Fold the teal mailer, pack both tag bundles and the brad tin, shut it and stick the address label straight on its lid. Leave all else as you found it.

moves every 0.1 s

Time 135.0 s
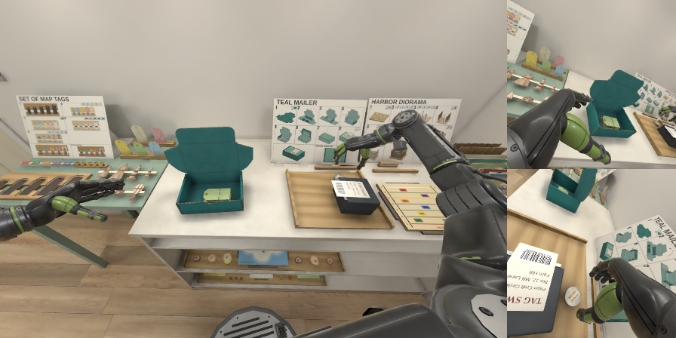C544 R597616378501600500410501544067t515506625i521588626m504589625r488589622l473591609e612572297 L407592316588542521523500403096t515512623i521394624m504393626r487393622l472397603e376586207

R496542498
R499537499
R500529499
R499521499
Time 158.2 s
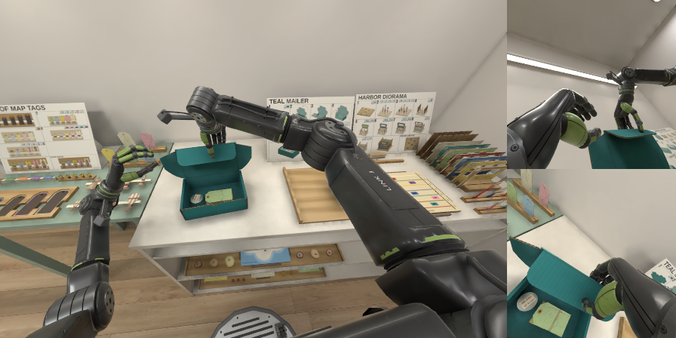C544 R465593368501600493482507598026t515529623i521569625m504571624r488572621l473572609e542554323 L420588351583504556503599489022t515472624i521435626m504434626r487434621l472432610e415614260

R501517501t502517495i500492498m500495498r500496499 L490492502483500497500
R502511499t501511497i499490498m500493499r500496499l500496500 L488491502482500497500
Rt500503500i499494499m500497500r500499500l500495500 L489491502482500497500
Rt500498502i500497500m500499501r500501501 L489491502481500497500
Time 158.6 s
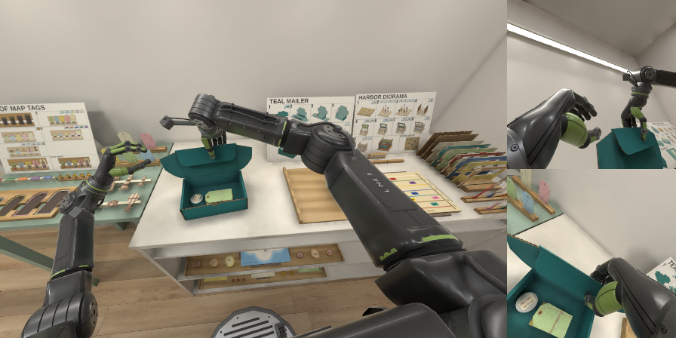C544 R465596368501600493482507598013t516537621i520564624m504566623r488568620l472568609e542556323 L415585352583515553507593463022t515472624i521435626m504434626r487434621l472432610e409614255

R502502499500500500500t500496502i500500501l500497500 L489491502482500497500
Rt500496502l500497500 L490492502485500498500
R502499499l500499500 L493494502488500498500
R502486498t500502499l500501500 L496498502488499498500
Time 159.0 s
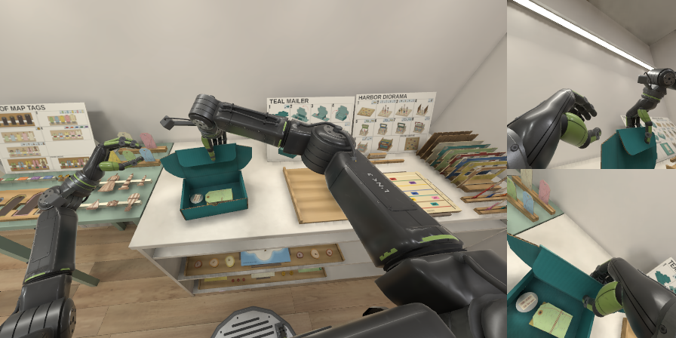C544 R465596368501600493482507598021t515530624i521566625m504567624r488569621l472566609e542556323 L410583353584523549511582444022t515472624i521435626m504434626r487434621l472432610e402611252

R502471497i500500499m500500499l500502500 L500503503488499498500e488493493
R502457495t500502498i500502499m500502499r500503500l500504500 L501505503486499497500
R506452495500500502500t500503499i500499499m500500499r500501500l500501500 L500506504484499497500
R517465498499500508500t500499500i500501500m500502500r500502500l500503500 L500506504483499497500
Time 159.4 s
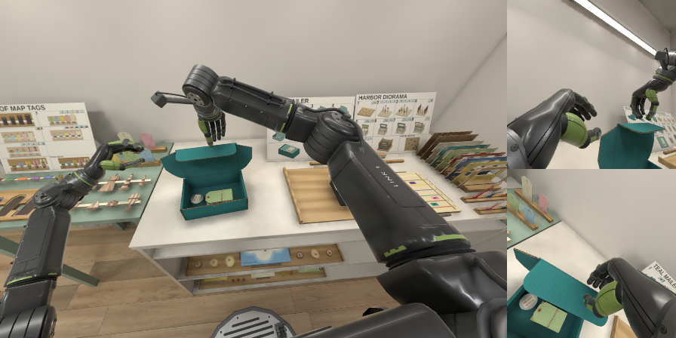C544 R467579367499600493482506598019t515533622i521567624m504568623r488571621l472569609e543549323 L410587355585529544515567427022t515472624i521435626m504434626r487434621l472432610e397608248

R528481503498500514500t500483502i500514501m500514501r500513500l500516500 L500506505482500497500
R535495506498501517500t500481502m500513501r500511500e551515502 L501507506482500497500
R536501507498501518500t500484501m500509501e552519499 L501507507483499497500
R535504506498501518500i500504501m500503501r500502500e550522495 L501507506483499497500
